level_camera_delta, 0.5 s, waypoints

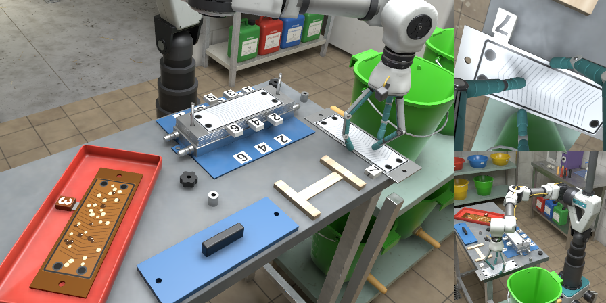R 367 573 753, 2 100 -3, -50 4 87, 59, tips 0 -14 194, 46 11 199, -46 12 199. Base. Camera 587, 4 63 77, 100 -7 0

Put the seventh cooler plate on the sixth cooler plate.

R476413503512505507485t500501499i461493493m538493493
